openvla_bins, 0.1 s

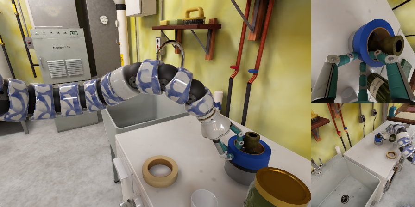R 239 149 549, 58 74 33, 44 6 -90, 26, tips 0 -22 146, 20 10 146, -17 9 146. Camera 465, -1 -92 -40

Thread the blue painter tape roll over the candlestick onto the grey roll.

128 129 129 128 128 128 21 128 128 128 128 128 128 128 128 128
